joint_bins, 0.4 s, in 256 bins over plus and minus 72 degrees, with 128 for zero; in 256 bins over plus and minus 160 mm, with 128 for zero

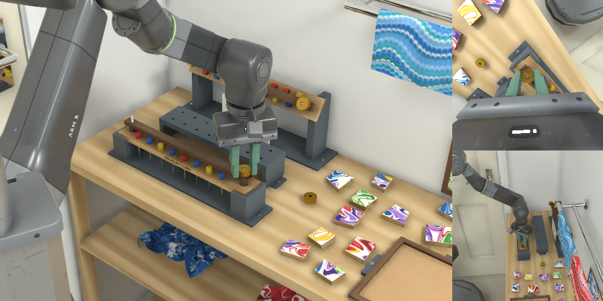R joints 61 46 78 0 56 131, 269 -508 100, 0 0 -100, 21 98 0, 24. Torso joints 394. Camera -747 37 944, 73 -37 -57, -44 -90 1

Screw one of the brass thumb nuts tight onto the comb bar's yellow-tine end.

128 128 128 128 128 160 0 128
